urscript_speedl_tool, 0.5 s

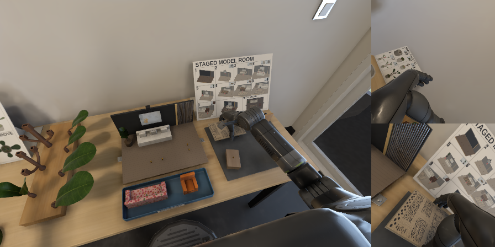R 200 632 492, 5 100 4, -27 -3 96, 96, tips 16 -14 122, 22 103 124, 3 103 124, -13 112 119, -28 109 99. L -533 287 54, 35 -13 93, 94 4 -35, 96, tips 15 12 123, 21 -106 124, 4 -106 125, -13 -107 122, -28 -104 102. Base. Head -14 50. Camera 665, 0 77 64, 100 0 0

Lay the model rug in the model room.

speedl(in_tool([0.201, -0.035, -0.034, 0.00, 0.00, 0.00]), a=5) # right
rq_move(24) # right
set_thumb([0.000, 0.000, 0.000]) # right
set_index([0.000, 0.000, 0.000]) # right
set_middle([0.000, 0.000, 0.000]) # right
set_ring([0.000, 0.000, 0.000]) # right
set_little([0.000, 0.000, 0.000]) # right
speedl(in_tool([0.000, 0.000, 0.000, 0.00, 0.00, 0.00]), a=5) # left
rq_move(0) # left
set_thumb([0.000, 0.000, 0.000]) # left
set_index([0.000, 0.000, 0.000]) # left
set_middle([0.000, 0.000, 0.000]) # left
set_ring([0.000, 0.000, 0.000]) # left
set_little([0.000, 0.000, 0.000]) # left
set_base([0.000, 0.000, 0.000])
set_head([0.00, 0.00])
